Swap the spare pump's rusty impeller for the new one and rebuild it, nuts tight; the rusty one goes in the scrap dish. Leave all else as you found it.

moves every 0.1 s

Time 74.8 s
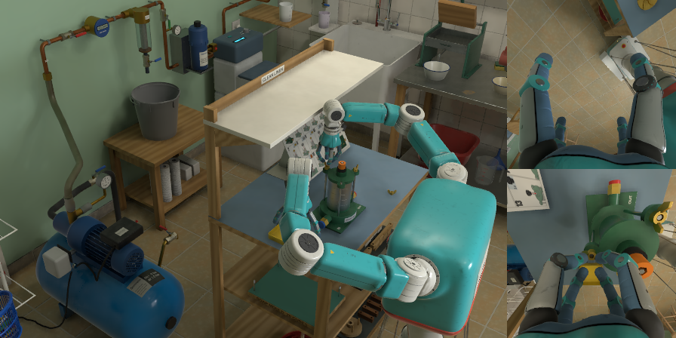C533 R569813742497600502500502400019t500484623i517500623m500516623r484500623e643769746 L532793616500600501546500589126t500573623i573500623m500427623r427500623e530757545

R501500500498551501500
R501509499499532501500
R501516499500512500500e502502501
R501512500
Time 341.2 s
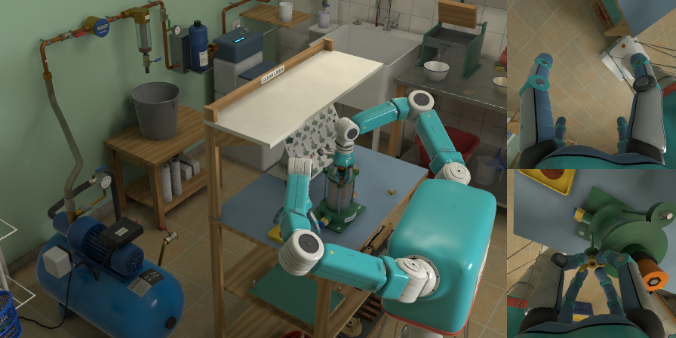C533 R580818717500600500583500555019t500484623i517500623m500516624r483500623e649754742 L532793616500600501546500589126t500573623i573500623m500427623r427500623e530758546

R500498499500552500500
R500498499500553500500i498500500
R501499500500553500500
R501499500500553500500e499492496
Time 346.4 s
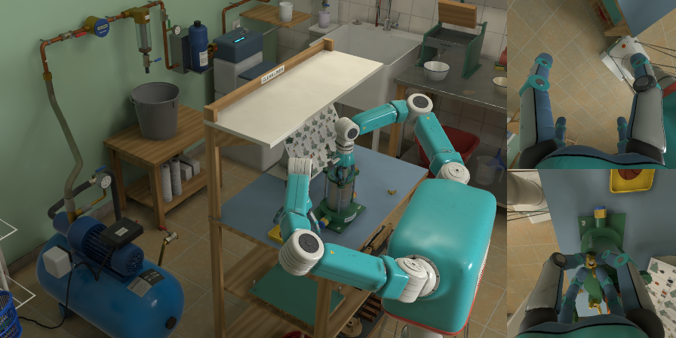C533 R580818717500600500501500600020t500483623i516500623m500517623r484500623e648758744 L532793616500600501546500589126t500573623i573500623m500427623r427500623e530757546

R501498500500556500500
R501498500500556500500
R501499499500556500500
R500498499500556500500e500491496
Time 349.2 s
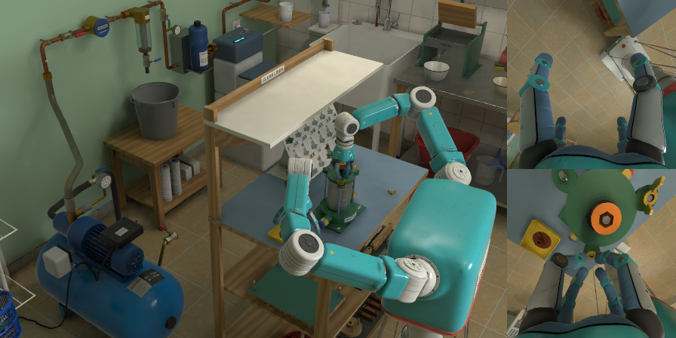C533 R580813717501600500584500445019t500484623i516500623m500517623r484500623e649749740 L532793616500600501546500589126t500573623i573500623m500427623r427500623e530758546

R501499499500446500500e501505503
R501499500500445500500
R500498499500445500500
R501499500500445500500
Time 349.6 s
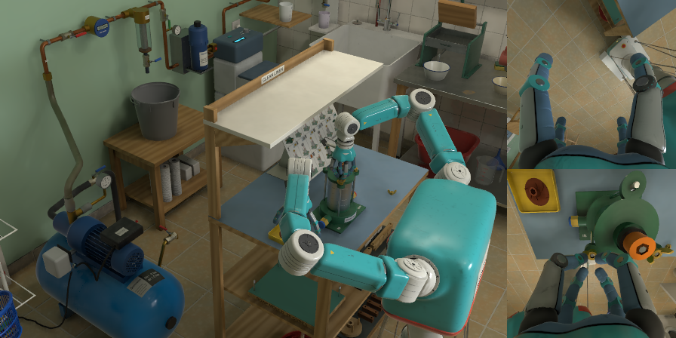C533 R580813717500600500597500524019t500484623i516500623m500517623r484500623e649752741 L532793616500600501546500589126t500573623i573500623m500427623r427500623e530758546

R501499500501445500500e500505502
R501498500501445500500
R501498499500445500500
R501499500500445500500
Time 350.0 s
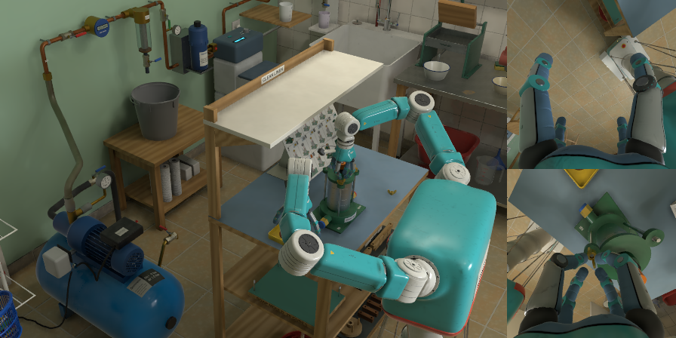C533 R580813717500600500549500587019t500484623i516500623m500517623r484500623e649755743 L532793616500600501546500589126t500573623i573500623m500427623r427500623e530758546

R501499500500446500500e500504502
R501498499500446500500
R501498499500445500500
R501499500500446500500
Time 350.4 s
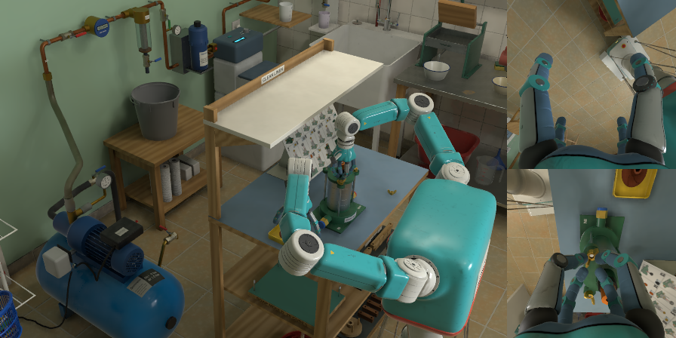C533 R580813717500600500470500595019t500484623i516500623m500517623r484500623e649758744 L532793616500600501546500589126t500573623i573500623m500427623r427500623e530758546

R500499500500445500500e499505502
R500499499501445500500
R501500499501449500500
R501509500500469500500
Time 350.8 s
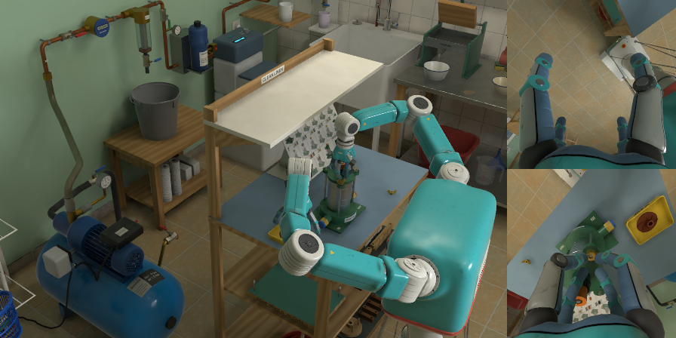C533 R580813717500600500415500553019t500484623i516500623m500517623r484500623e648760745 L532793616500600501546500589126t500573623i573500623m500427623r427500623e530758546

R501517500500488500500
R501512499
R501503499
Re501496499
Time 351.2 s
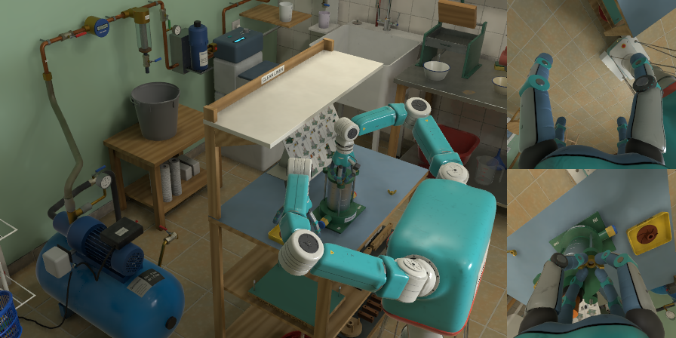C533 R580818717500600500406500535019t500484623i516500623m500517623r484500623e648763746 L532793616500600501546500589126t500573623i573500623m500427623r427500623e530758546

hold
hold
R501499500500522500500
R500499500500544500500
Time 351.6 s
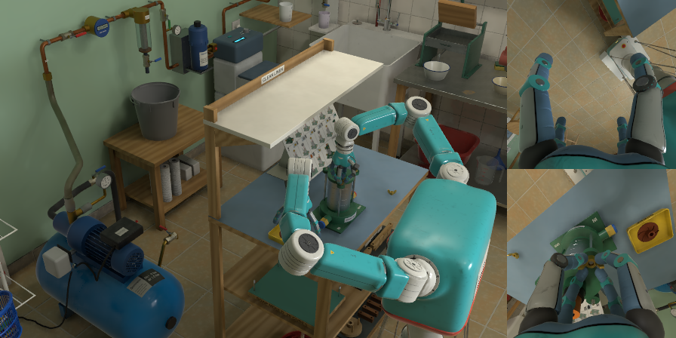C533 R580818717500600500412500547019t500484623i516500623m500517623r484500623e648761745 L532793616500600501546500589126t500573623i573500623m500427623r427500623e530758546

R500498500500552500500
R501498499500552501500e501492497
R501498499500553501500i501500501
R501498499499553500500
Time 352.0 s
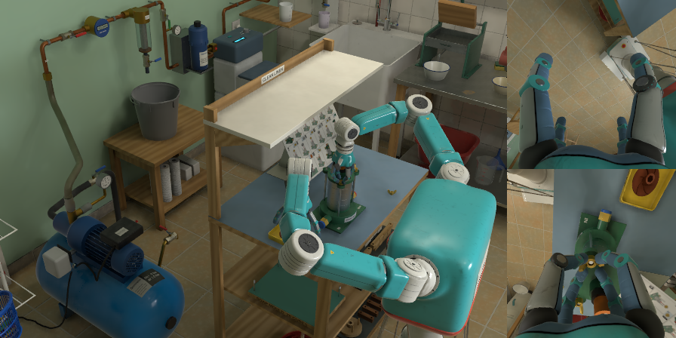C533 R580818717500600500470499595019t500484623i516500623m500517623r483500623e648759744 L532793616500600500546500589126t500573623i573500623m500427623r427500623e530758546

R501499499499553500500
R500499499500552500500
R501498499500553500500e500493497
R501498499500553501500
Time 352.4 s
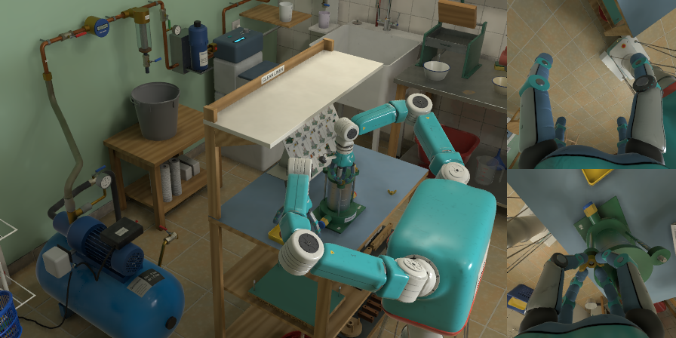C533 R580818717500600500547500588019t500484623i517500624m500517623r483500623e648757743 L532793616500600500546500589126t500573623i573500623m500427623r427500623e530758546

R500498499500552501500
R500499499500553500500i499500499e501494498
R500499499499553500500
R500498499500553500500
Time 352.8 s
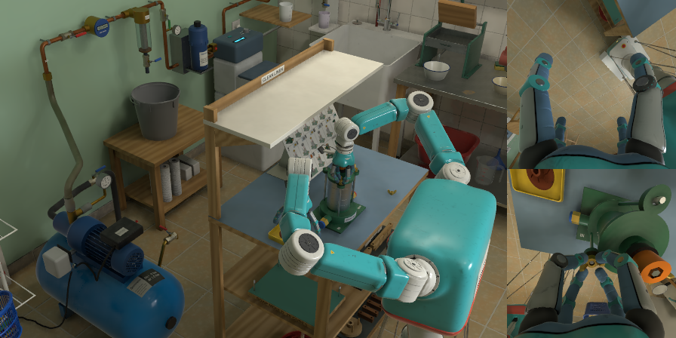C533 R580818717500600500596500529019t500484623i517500623m500517623r484500623e648755742 L532793616500600501546500589126t500573623i573500623m500427623r427500623e530757546

R500498499500553500500e499492496
R500498499500553500500i499500499
R501498499500553501500
R501499500500552500500i498500499
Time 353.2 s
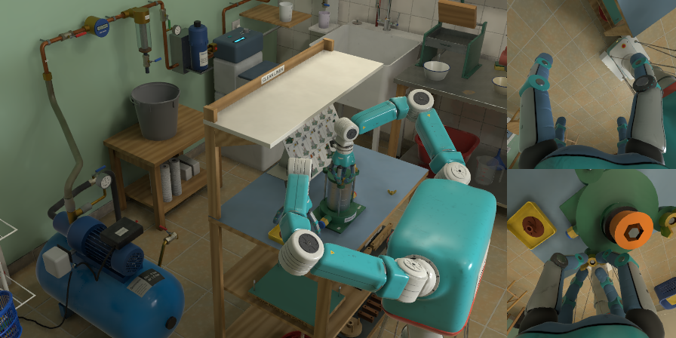C533 R580818717500600500588500453019t500484623i518500623m500517623r484500623e648752741 L532793616500600501546500589126t500573623i573500623m500427623r427500623e530758546

R501499500499553500500e500493496
R501498499500553500500i498500500
R501498499500553500500r500500499
R501499499500553500500
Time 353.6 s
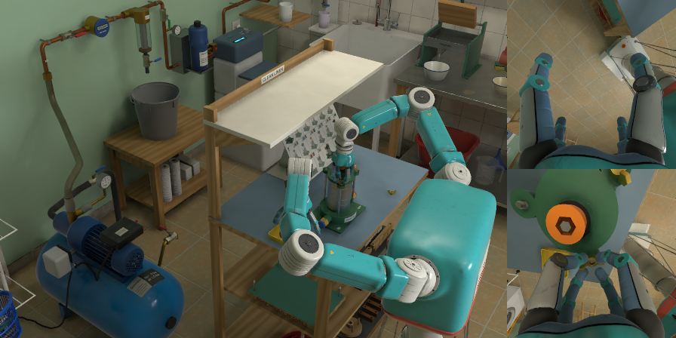C533 R580818717500600500528500404019t500484623i517500623m500517623r484500623e648749740 L532793616500600500546500589126t500573623i573500623m500427623r427500623e530758546

R501499499499553500500i497500499e499492495
R501498499499553500500
R500498499500553500500t500499500r500500501
R500498499500547500500i498500500r500500501
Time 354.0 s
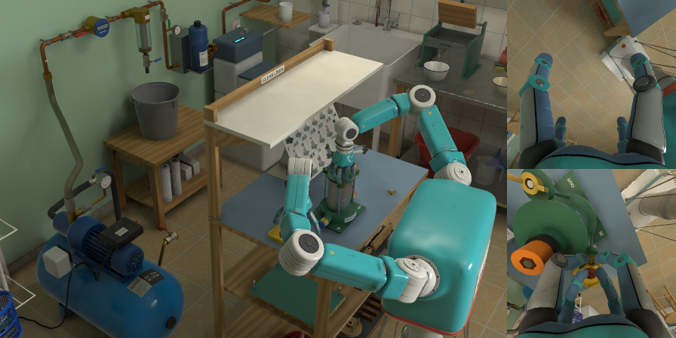C533 R580818717501600500451500413019t500484623i516500623m500517623r483500623e648746738 L532793616500600500546500589126t500573623i573500623m500427623r427500623e530758546

R500498499500523500500
R500498499500498500500
R500499499500492500500
R500499499500496500500i499500499
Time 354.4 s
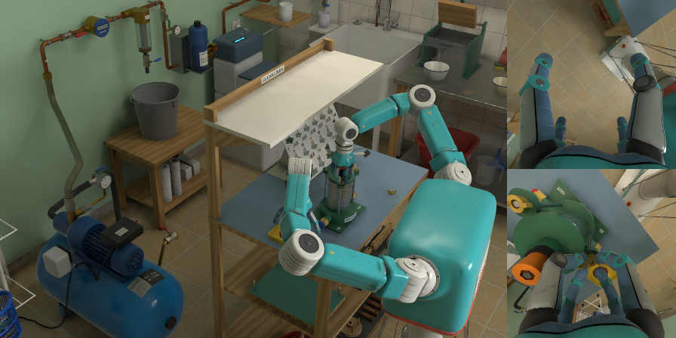C533 R580818717501600500439500420020t500483623i516500624m500517623r483500623e648746737 L532793616500600501546500589126t500573623i573500623m500427623r427500623e530758546

hold
hold
R501490499t500498500i502500499m500502500r498500500
R502479500
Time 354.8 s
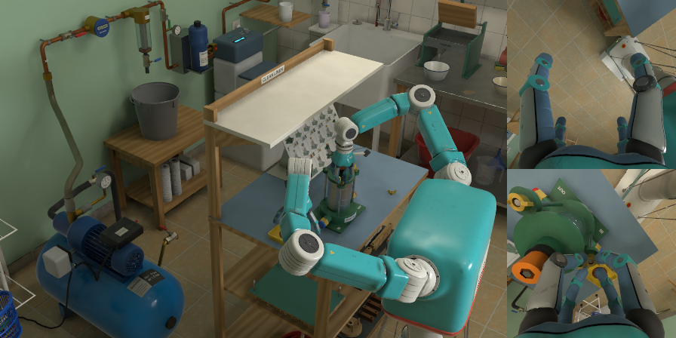C533 R580817717501600500440500420021t500483623i516500623m500517623r483500623e648745737 L532793616500600500546500589126t500573623i573500623m500427623r427500623e530758546

R504470502500497501500i502500499
R509468507500491501500i502500500
R520478518500480500500i501500501
R531490528500469500500i501500501e534508510
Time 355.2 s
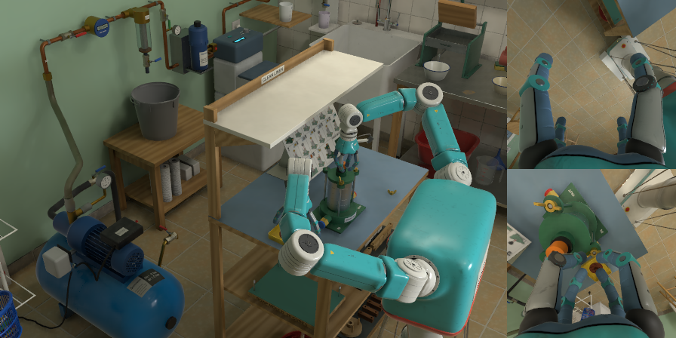C533 R584806721500600500454500411024t500481623i518500622m500518623r482500623e655744738 L532793616500600501546500589126t500573623i573500623m500427623r427500623e530758546

R537498534500462500500e540513511
R540499536500459500500e542517509
R540500536501458500500e541519507
R540500536501457500500e539518504
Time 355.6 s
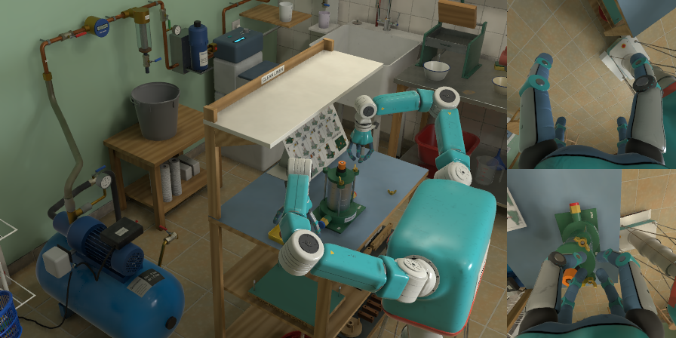C533 R598805735500600499503499400024t500481623i519500623m500519623r482500623e673751743 L532793616500600501546500589126t500573623i573500623m500427623r427500623e530758546

R540504535500455500500
R540510534500454500500
R539518531501453500500
R536526527501453500500
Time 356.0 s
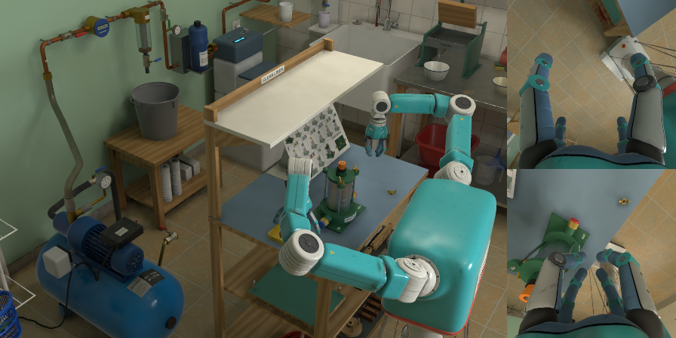C533 R617810753500600499571499430024t500481623i519500623m500519623r482500623e689760743 L532793616500600501546500589126t500573623i573500623m500427623r427500623e530758546

R533534521501454500500
R530539517501455500500
R528541516501457500500
R528542515500457500500
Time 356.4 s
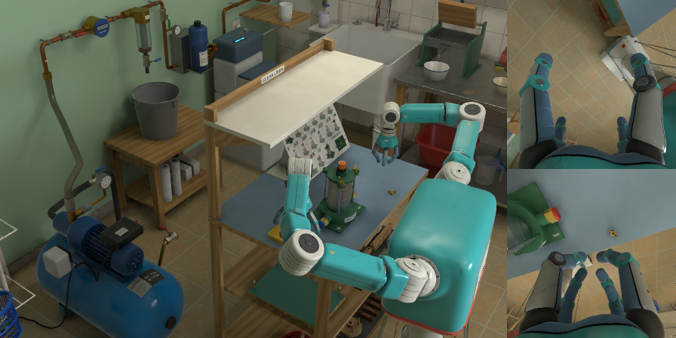C533 R630827761501600500599499489024t500481623i519500623m500519623r482500623e699766741 L532793616500600501546500589126t500573623i573500623m500427623r427500623e530758546

R527542514500457500500
R527543514501459500500
R523545512501465501500
R518544510500472501500
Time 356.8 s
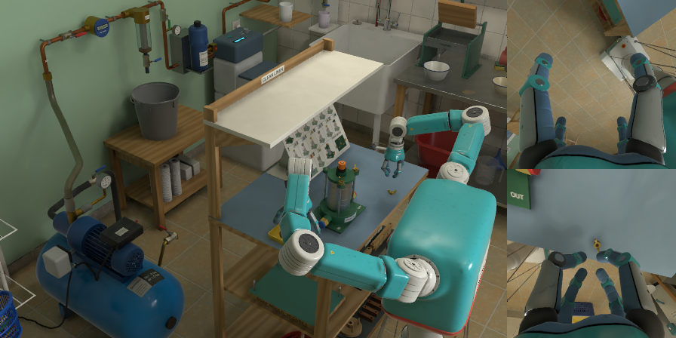C533 R641847768500600500589500546024t500481623i519500623m500519623r482500623e703768740 L532793616500600501546500589126t500573623i573500623m500427623r427500623e530758546

R510534506500483500500
R504522502501493500500
R501510500
R501502499500500500500
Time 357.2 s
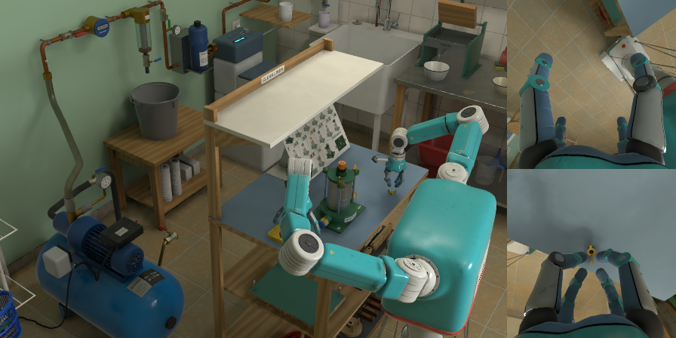C533 R643858769500600500580500560024t500481623i519500623m500519623r482500623e701769741 L532793616500600501546500589126t500573623i573500623m500427623r427500623e530758546

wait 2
R500499500
hold
R501501500500499500500t500498500i502500500m500502500r498500500
R501503500500497500500
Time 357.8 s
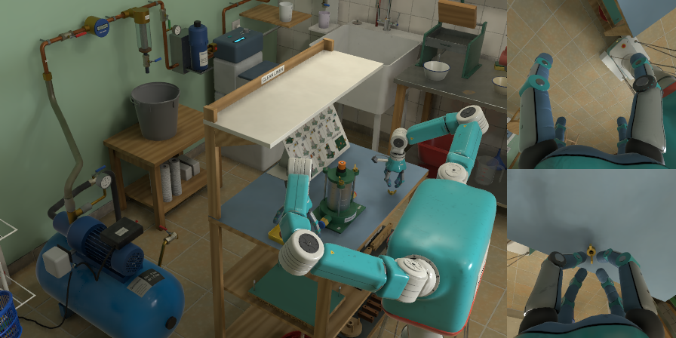C533 R643858769500600500580500560024t500481623i519500623m500519623r481500623e700769742 L532793616500600501546500589126t500573623i573500623m500427623r427500623e530758546

R501507500500495500500
R501510500500495501500
R501514500501497501500
R501517500
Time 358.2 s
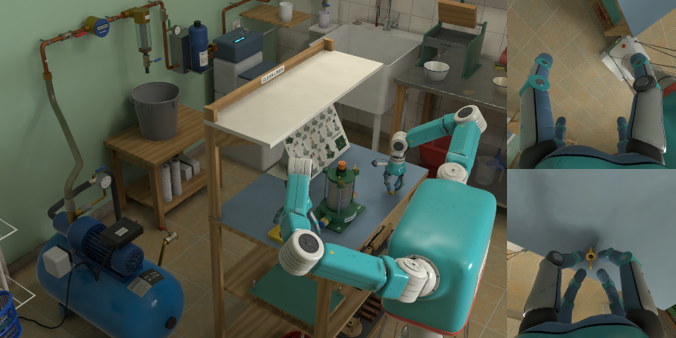C533 R644863770500600500576500565028t500479623i521500623m500520623r480500623e698769743 L532793616500600501546500589126t500573623i573500623m500427623r427500623e530758546

R500516500500499500500
R500511500
R500506499
hold
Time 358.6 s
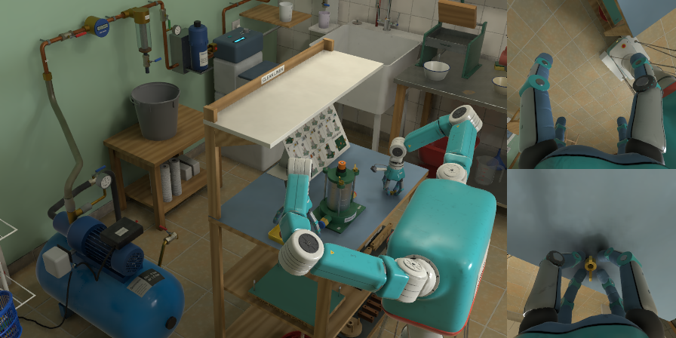C533 R643869769500600500575500566028t500479623i521500623m500520623r480500623e695770744 L532793616500600501546500589126t500573623i573500623m500427623r427500623e530758546

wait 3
R500499500
hold
R500499500
hold
hold
Rt500504500i496500500m500496500r505500500
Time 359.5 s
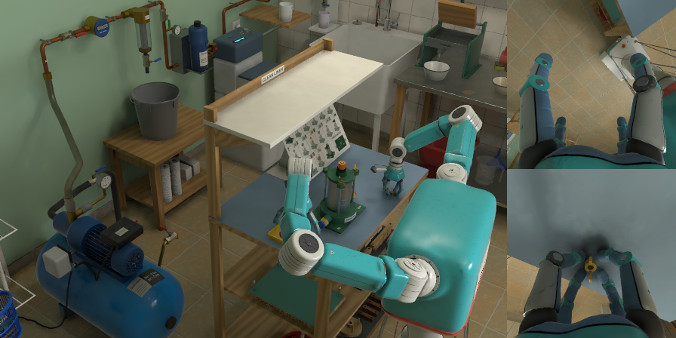C533 R643869770500600500575500566028t500479623i521500623m500520623r480500623e695770745 L532793616500600501546500589126t500573623i573500623m500427623r427500623e530758546

Rt500505500i495500500r506500500
Rt500505500i495500500m500496500
Rt500505500i495500500m500495500r506500500
Rt500505500i495500500m500495500r506500500
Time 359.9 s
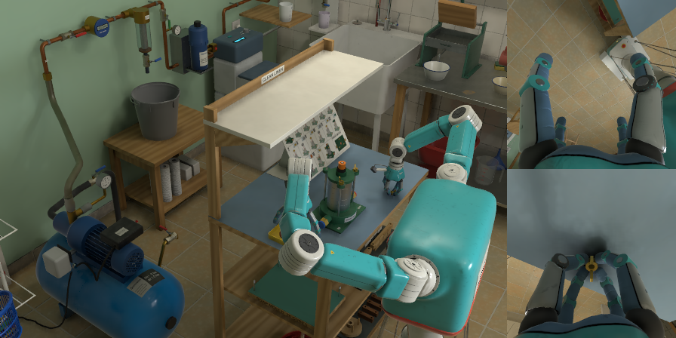C533 R643869770500600500575500566018t500485623i516500623m500516623r485500624e695770745 L532793616500600501546500589126t500573623i573500623m500427623r427500623e530758546

Rt500505500i495500500m500495500r506500499
Rt500501500i498500499m500499500r502500499
Rt500505497i492500495m500493496r508500495
Rt500509495i486500492m500487493r515500492
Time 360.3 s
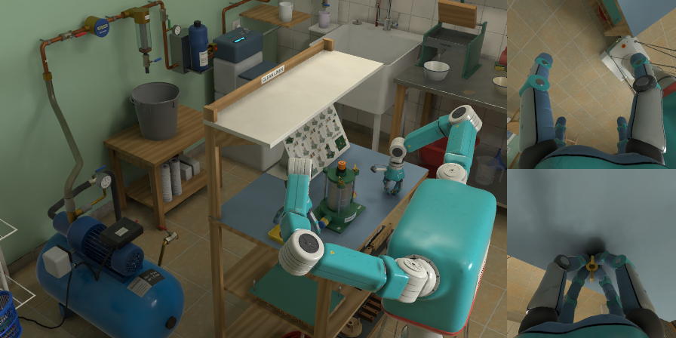C533 R643869770500600500575500566014t500487624i514500624m500514623r487500624e695770745 L532793616500600501546500589126t500573623i573500623m500427623r427500623e530758546

Rt500512493i482500490m500483490r518500489
R500498500t500511494i483500491m500484491r517500490
R500494499t500510494
R500488499r516500491
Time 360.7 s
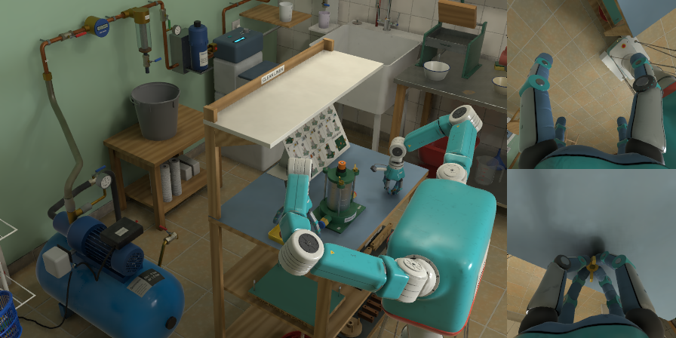C533 R643868769500600500575500566011t500489622i514500623m500513623r489500623e695770744 L532793616500600501546500589126t500573623i573500623m500427623r427500623e530758546

R500475499500499500500
R499463498500497500500
R492454495500489500500
R486451491500480500500
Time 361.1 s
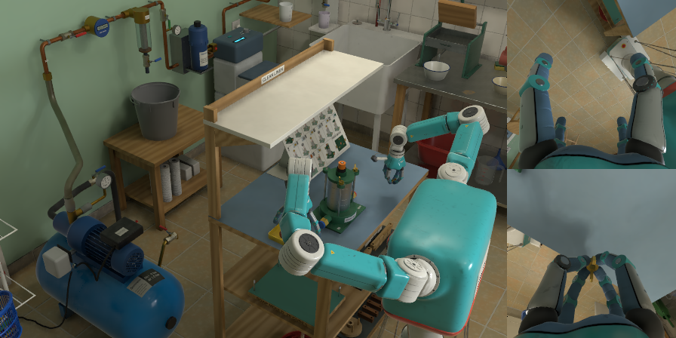C533 R641851768500600500567500574011t500489622i513500623m500513623r489500623e701768741 L532793616500600501546500589126t500573623i573500623m500427623r427500623e530758546

R480451488500473500500
R477453486501469500500
R476454486501467500500
R476454486500466500500
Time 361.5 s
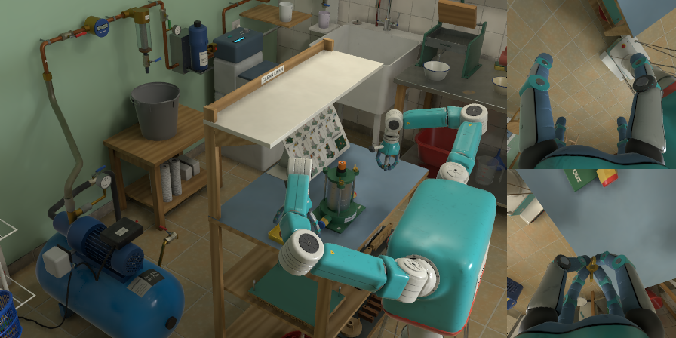C533 R631831762499600501526499597011t500489622i513500623m500513623r489500623e701766741 L532793616500600501546500589126t500573623i573500623m500427623r427500623e530758546

R475454486500467500500
R474454486501467500500
R471457485501465500500
R466462485501464500500
